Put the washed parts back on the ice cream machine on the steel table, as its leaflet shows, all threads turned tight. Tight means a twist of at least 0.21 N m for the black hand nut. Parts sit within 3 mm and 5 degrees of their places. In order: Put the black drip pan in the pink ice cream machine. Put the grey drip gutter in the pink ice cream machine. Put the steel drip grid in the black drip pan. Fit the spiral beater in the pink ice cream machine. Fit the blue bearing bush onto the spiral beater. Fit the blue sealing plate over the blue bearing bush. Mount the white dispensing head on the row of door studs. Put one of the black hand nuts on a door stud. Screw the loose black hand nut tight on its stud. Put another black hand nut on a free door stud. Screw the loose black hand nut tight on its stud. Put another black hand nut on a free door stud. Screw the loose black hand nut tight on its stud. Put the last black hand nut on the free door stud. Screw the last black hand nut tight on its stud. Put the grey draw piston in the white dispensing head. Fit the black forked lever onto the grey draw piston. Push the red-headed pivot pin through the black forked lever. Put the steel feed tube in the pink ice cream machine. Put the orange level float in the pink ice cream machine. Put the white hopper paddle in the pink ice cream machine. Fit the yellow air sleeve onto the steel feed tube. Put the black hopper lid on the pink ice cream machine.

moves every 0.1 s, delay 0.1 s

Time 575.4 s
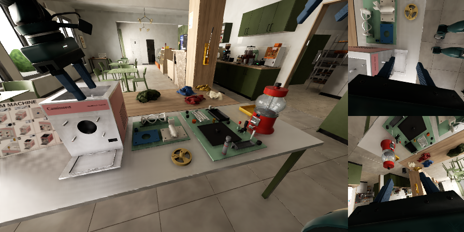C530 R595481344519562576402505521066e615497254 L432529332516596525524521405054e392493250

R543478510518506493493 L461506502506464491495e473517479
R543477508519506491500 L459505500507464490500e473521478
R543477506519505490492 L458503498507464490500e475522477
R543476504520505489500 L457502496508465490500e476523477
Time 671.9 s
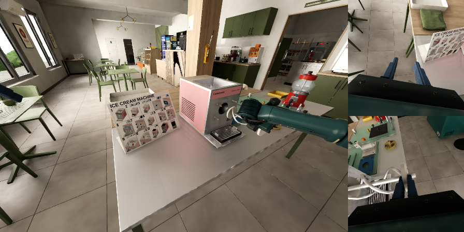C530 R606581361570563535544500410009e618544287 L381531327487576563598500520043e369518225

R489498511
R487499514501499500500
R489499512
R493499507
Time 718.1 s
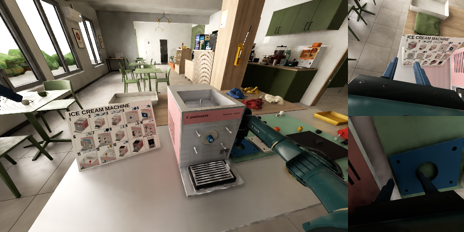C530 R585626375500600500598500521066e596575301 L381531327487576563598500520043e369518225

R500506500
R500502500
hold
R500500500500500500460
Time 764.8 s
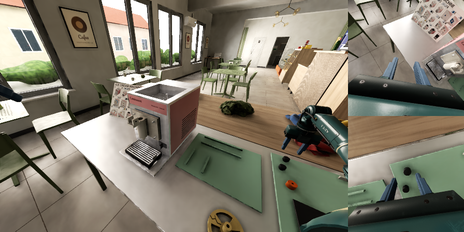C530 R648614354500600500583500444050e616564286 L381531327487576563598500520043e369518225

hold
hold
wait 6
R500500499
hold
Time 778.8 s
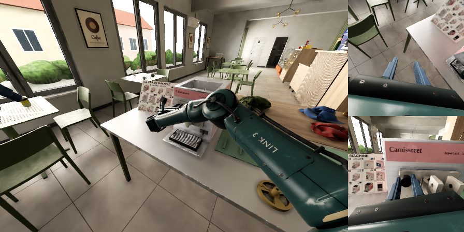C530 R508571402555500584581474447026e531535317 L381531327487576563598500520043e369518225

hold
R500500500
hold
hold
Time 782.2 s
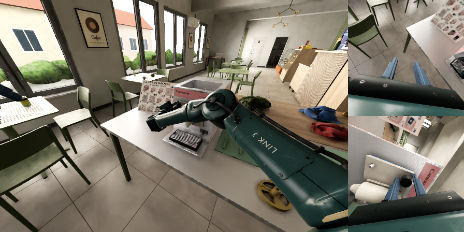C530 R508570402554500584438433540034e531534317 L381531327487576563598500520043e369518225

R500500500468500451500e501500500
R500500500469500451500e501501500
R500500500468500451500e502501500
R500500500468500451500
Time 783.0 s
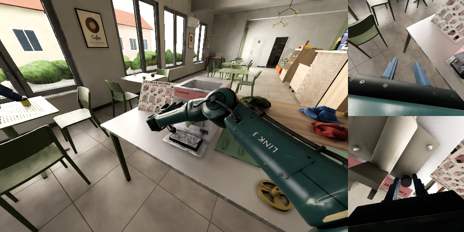C530 R509570402554501584457586527034e531534316 L381531327487576563598500520043e369518225

R500501500495500491500
R500499500520500529500
R500499500530501547500
R500500500532501550500
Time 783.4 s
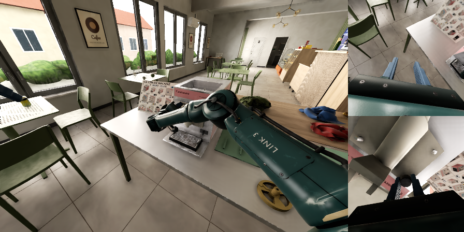C530 R508570402555501584439569539027e532536317 L381531327487576563598500520043e369518225

R500500500532500550500e511512504
R500500500532500549500
R500500500532500550500e506507502
R500500500531500549500
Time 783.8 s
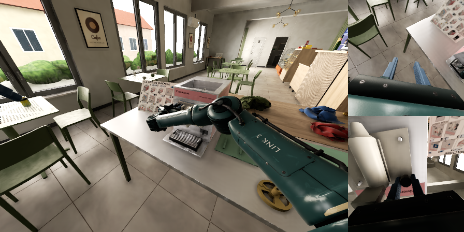C530 R509570402555500584417486554027e536540318 L381531327487576563598500520043e369518225

R499500500531500549500e502501500
R499500501531500549500e498497499
R499500501532500550500e500499499
R499500501531500550500e500500500
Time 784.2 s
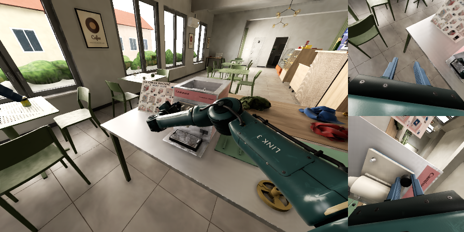C530 R509571403554500584456415528027e536541319 L381531327487576563598500520043e369518225

R499499501531500549500e499497499
R499499501531500550500e500499500
R499499501531500550500e501500500
R499499501531500549500e499500500
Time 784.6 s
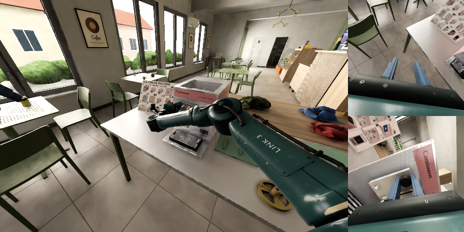C530 R509571402555500584528406482027e536541319 L381531327487576563598500520043e369518225

R499499501531500549500e501501500
R499499501532500550500e500501500
R499499501532500550500e498497499
R499499501532500550500e500498499
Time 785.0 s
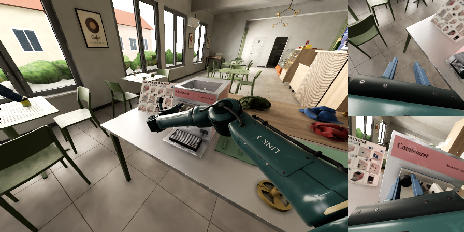C530 R509571403555500584579467448027e535541319 L381531327487576563598500520043e369518225

R499499500531500549500e500499500
R500499500531500549500e501498500
R500499500532500549500
R500499500530500546500
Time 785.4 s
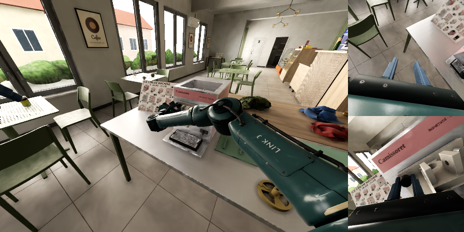C530 R509570403555500584571552453027e536542319 L381531327487576563598500520043e369518225

R500499500518500529500e501502501
R500499500506500510500
R500499500501500502500
hold
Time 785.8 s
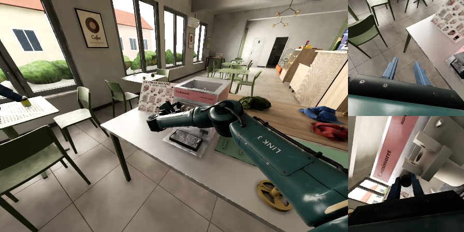C530 R509571403555501584554576464027e537542319 L381531327487576563598500520043e369518225

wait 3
R500498500
hold
hold
R500498500487500479510
R500498500473500458507
R499500499468500451500
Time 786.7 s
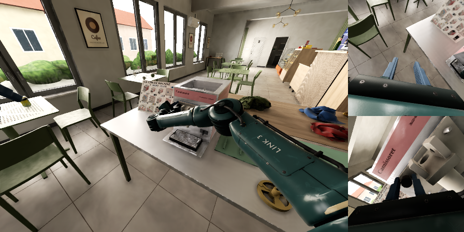C530 R509570403555500584574547452034e536540318 L381531327487576563598500520043e369518225

R500501500469500451500
R500501500469500451500
R500500500468500451500
R500501500467500450500
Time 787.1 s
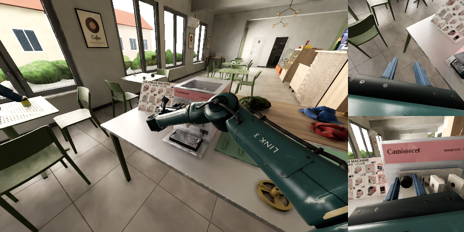C530 R509570403555500584577462449034e532536317 L381531327487576563598500520043e369518225

R500501500468499451500e496495499
R500500500468500451500
R500500500468500451500e500500500
R499500500469499451500e503500500
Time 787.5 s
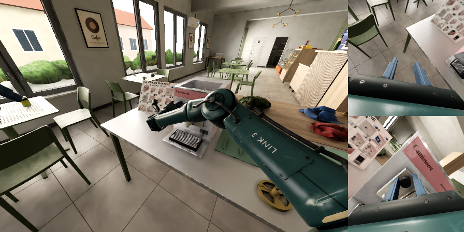C530 R508570403555500584523404485034e531534317 L381531327487576563598500520043e369518225

R501501500468499451500e503500501
R500499500468500451500e502501501
R500500500469500451500
R500500500469499451500e499499500
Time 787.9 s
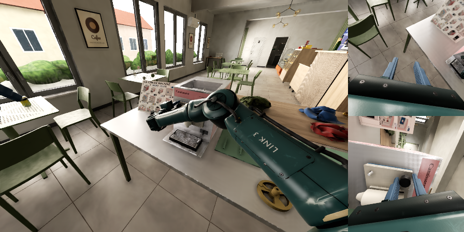C530 R509571403555501584452418532034e531534317 L381531327487576563598500520043e369518225

R500500500468499450500e502501501
R500500500468500451500e499500500
R500500500469500451500e500501500
R500500500469500451500
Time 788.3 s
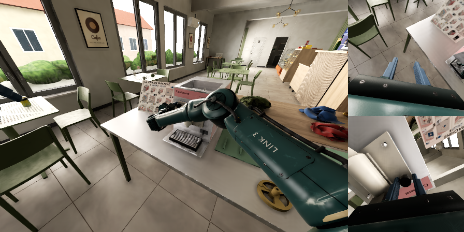C530 R508570403554501584416493554034e531534317 L381531327487576563598500520043e369518225

R501501500468500450500e501501500
R500499500468500450500e503503501
R500500500468500452500
R500499500469500451500e500499499
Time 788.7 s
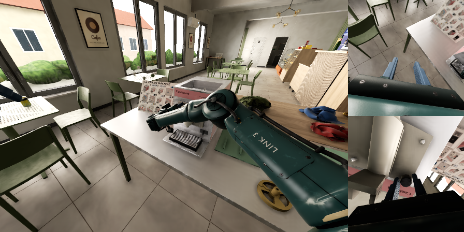C530 R509570403555501584443573537034e530534316 L381531327487576563598500520043e369518225

R499499500473499457466
R500502500495500493500
R501499500519501530500
R501499500530501546500
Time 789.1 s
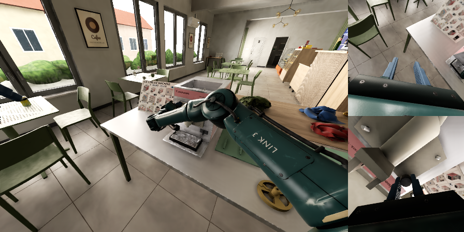C530 R509570403555501584453583530026e531535317 L381531327487576563598500520043e369518225

R500499500532501549500
R500499500532500550500e512511504
R500499500532500550500
R500500500532500549500e504507502
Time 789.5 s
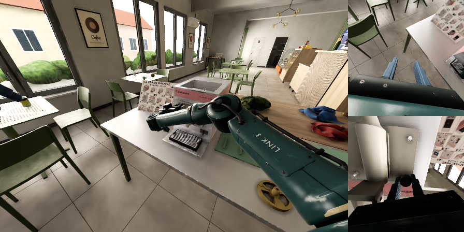C530 R509570403555501584416509554026e536540318 L381531327487576563598500520043e369518225

R500500500531500549500
R499500501531500549500e500501500
R499500501531501549500e497499499
R499499501531501550500e499501500
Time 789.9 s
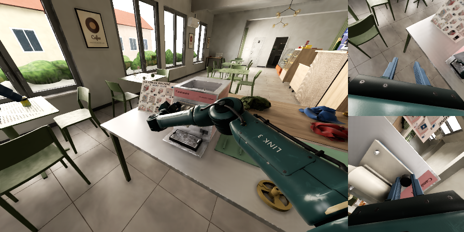C530 R509570403554501584441429538026e536541319 L381531327487576563598500520043e369518225

R499499501532501550500e500500499
R499499501532500550500e499497499
R498499501531500549500e497500500
R498498501532500550500e498501500
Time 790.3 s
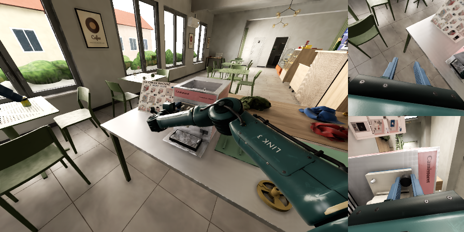C530 R509571403555500584509401494026e536541319 L381531327487576563598500520043e369518225

R498498501532500550500e499498499
R498498501532500550500e499498499
R499497501532500550500e500499500
R499497501532499550500e500499501
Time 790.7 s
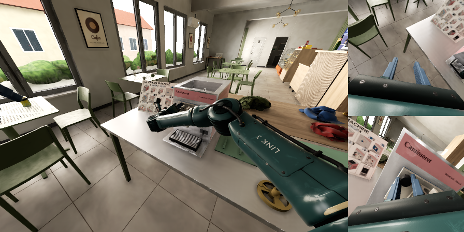C530 R509571402555501583575456451026e536541318 L381531327487576563598500520043e369518225

R499497501532500550500e501499500
R499497501532500550500e499498500
R499497501533500549500e500498499
R499497501532500549500
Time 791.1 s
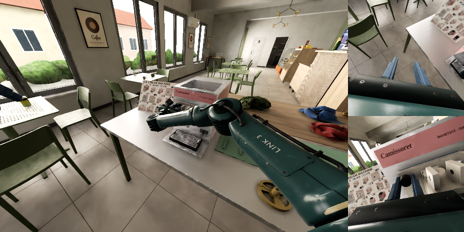C530 R509571403555501584579532448026e536541318 L381531327487576563598500520043e369518225

R500497500530500546500e504506502
R500497500519501528500
R500497500507501510500
hold
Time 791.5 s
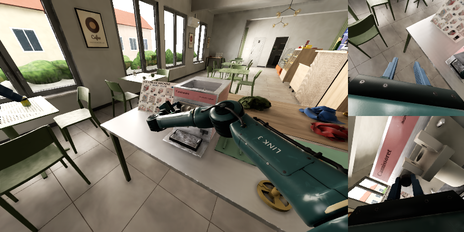C530 R509571403555501584555576464026e537543319 L381531327487576563598500520043e369518225

hold
R500497500487500479510
R500497500474500458508
R500500499468500451500
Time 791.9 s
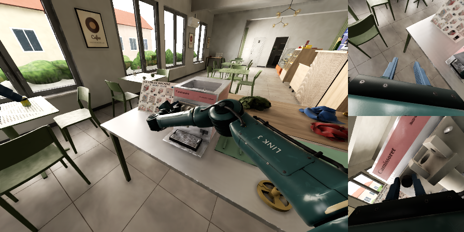C530 R509569403555500584574548452035e536541319 L381531327487576563598500520043e369518225

R500503500468500451500
R501502500468500451500
R500501500468500450500
R500501500468500450500
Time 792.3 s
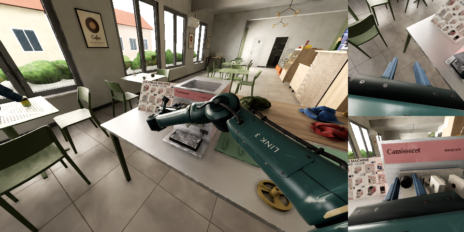C530 R509570403555500584577462450034e533537317 L381531327487576563598500520043e369518225

R500500500468500451500
R500500500468500450500e498496498
R500500500468499451500e502500501
R500501500468500451500e502500500
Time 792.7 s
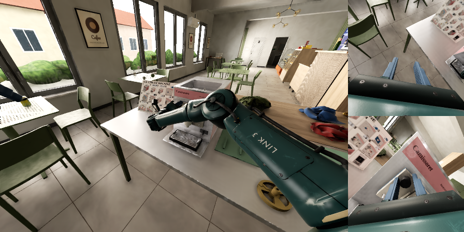C530 R509570403554500584523404485034e531534317 L381531327487576563598500520043e369518225

R500499500469500451500e501500500
R500500499468500450500e501500500
R500500500468500451500
R500500500468500451500e500498499
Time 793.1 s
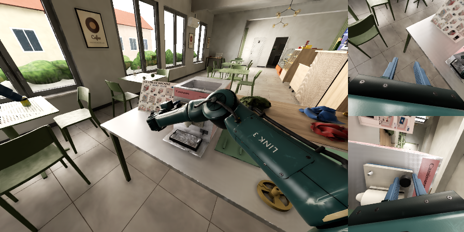C530 R509570403555501584445425536034e531534316 L381531327487576563598500520043e369518225

R500500500468499451500e503502502
R500501500468499451500e502501501
R500500500469500451500e499501500
R500500500469500451500e498501500
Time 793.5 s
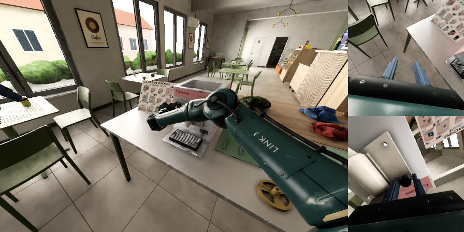C530 R509570403555501584416493554034e531535317 L381531327487576563598500520043e369518225

R500500500468500451500e500501500
R500500500468499450500e500499500
R500500500469499451500e499499500
R500499500469500451500e499501500
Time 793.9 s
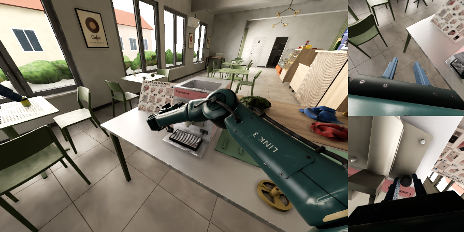C530 R509570403554501584442573537034e531534317 L381531327487576563598500520043e369518225

R500500500473500457466
R500500500495500492500
R500500500518500530500e508507504
R500499500530501547500
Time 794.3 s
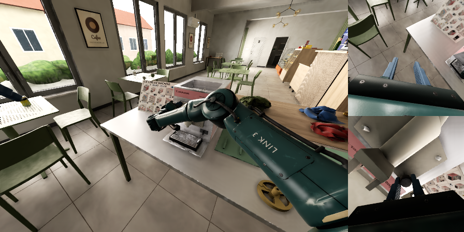C530 R509570403555501584453583529027e532535317 L381531327487576563598500520043e369518225

R500499500532501549500
R500499500532500549500
R500499500532500549500
R499499500532500550500e504507502
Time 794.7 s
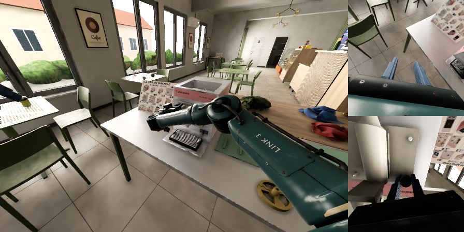C530 R509570403555501584417509554027e536540318 L381531327487576563598500520043e369518225

R499499500532500550500e501503501
R499499500531500549500e501499500
R499499500531500549500e500499500
R499499500531501550500e498500500
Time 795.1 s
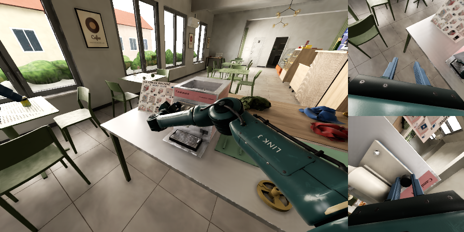C530 R509570403554501584441429538027e536541319 L381531327487576563598500520043e369518225

R499499500532501550500e499500499
R499499500532500549500e498497499
R499498500531500549500
R499498501531500550500e500502501
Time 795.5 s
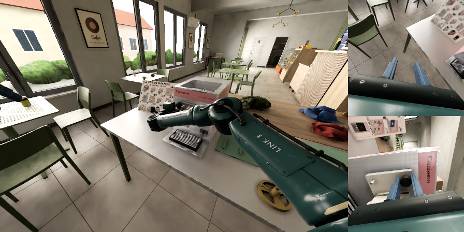C530 R509571403554500584510401494027e536541319 L381531327487576563598500520043e369518225

R499498500532500550500e497498500
R499498500532500550500e498498500
R499498500532500550500e500499500
R499498500532500549500e499500500
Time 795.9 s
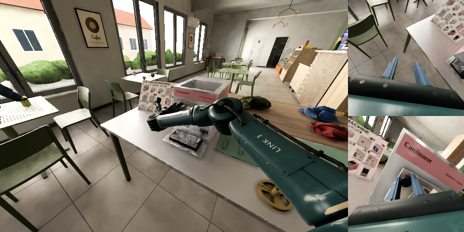C530 R509571403555500584576457451027e536541318 L381531327487576563598500520043e369518225

R499498500532500550500e499499500
R499498500531500549500e501500500
R499498500532500549500e499500500
R499498500532501550500
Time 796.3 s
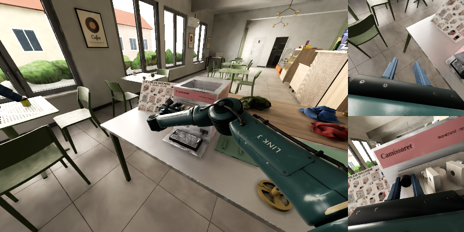C530 R509571403554500584579532448027e536541318 L381531327487576563598500520043e369518225

R499498500530501547500
R500498500519501529500
hold
hold
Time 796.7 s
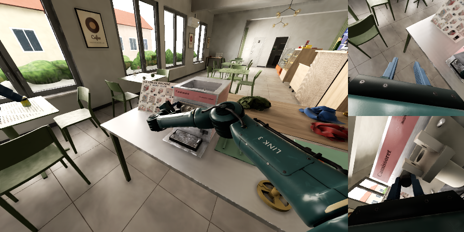C530 R509571403555501584554576464027e538544319 L381531327487576563598500520043e369518225

R500498500500500500500
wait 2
R499498500487500479510
R499498500473500458507
R500498500469500451500
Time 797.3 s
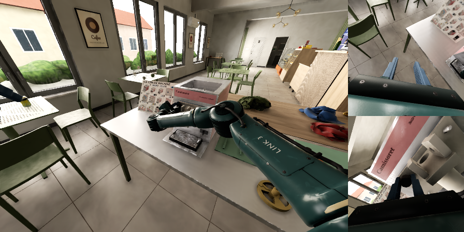C530 R509570403555500584573548452034e536542319 L381531327487576563598500520043e369518225

R500502499468500450500e491486496
R500501500468500451500
R500500500468500451500
R501501500468500451500
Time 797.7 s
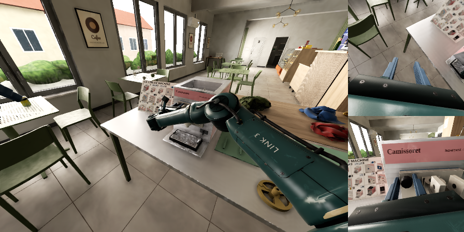C530 R509570403555500584573451452034e532536317 L381531327487576563598500520043e369518225

R500501500468499451500e495493498
R500500500468499451500e498495499
R500500500468500450500e502501500
R500500500468500450500
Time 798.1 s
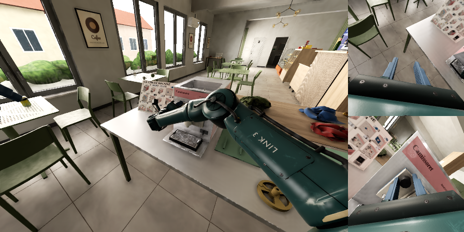C530 R509570403554500584524404485034e531535317 L381531327487576563598500520043e369518225

R500500500468500451500e501500500
R500499500469499451500e503500501
R501501500468499450500e501500501
R500500500468500451500e499500500
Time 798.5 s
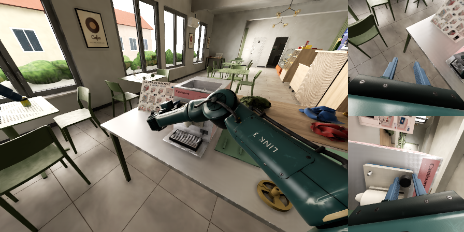C530 R509570403554501584452418531034e531534317 L381531327487576563598500520043e369518225

R499500500468500451500e499501500
R500500500469499451500e500499500
R500500500469499451500e499499500
R500500500468500450500e498501500
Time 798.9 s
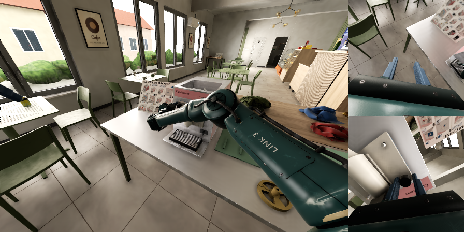C530 R509570403554501584416492554034e531534317 L381531327487576563598500520043e369518225

R500500500468500450500e500503501
R500500500468500451500e501501500
R501500500469500451500e501499499
R500499500469499451500e500499500
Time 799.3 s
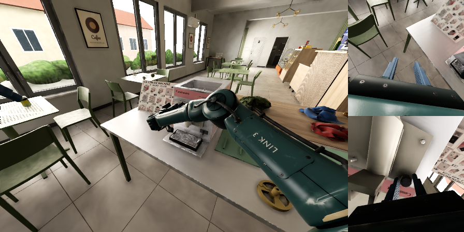C530 R509570403555501584450580532034e531535317 L381531327487576563598500520043e369518225

R500500500472500457466
R500500500495500492500e502502501
R500499500519500529500
R500499500530501547500
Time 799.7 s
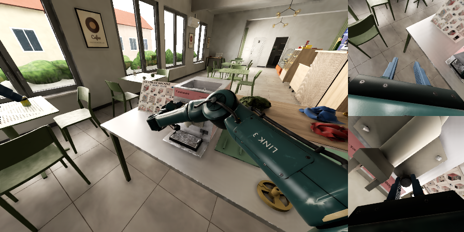C530 R509571403554501584453584529026e532536317 L381531327487576563598500520043e369518225

R500499500532501550500
R500499500532500549500
R500499500532500549500
R500499500532500550500
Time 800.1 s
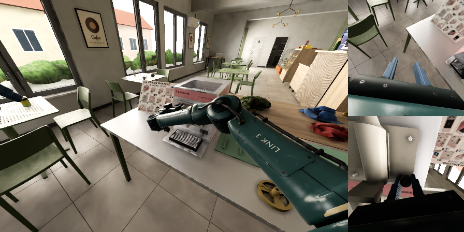C530 R509570403554501584416509554026e536540318 L381531327487576563598500520043e369518225

R499499500531500549500e501502501
R499499500531501549500
R499499500532501550500e498499499
R499499500532501550500e497498499
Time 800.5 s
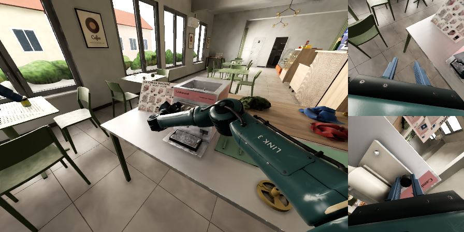C530 R509570403554501584449421534026e537541319 L381531327487576563598500520043e369518225

R499499500531500549500e500499500
R499499500531500550500e499498500
R499498500531500550500e498497500
R499498501531500549500e499499500
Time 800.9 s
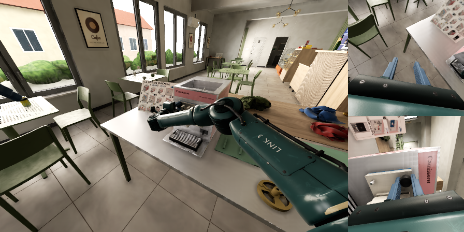C530 R509570403554500584519403488026e536540318 L381531327487576563598500520043e369518225

R499498500531500549500e500499500
R499498500532500550500e500500500
R499498500532500550500e500503501
R499498500532500549500e499501500
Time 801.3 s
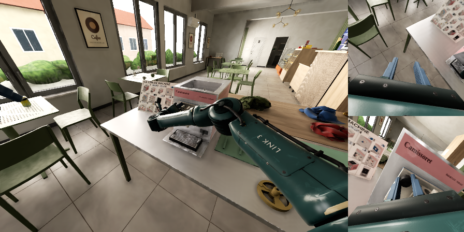C530 R509571403555500584571446454026e536541319 L381531327487576563598500520043e369518225

R499498500532500550500e498499500
R499497500532500550500e499499500
R499497500532500550500e498498500
R499497500532501550500
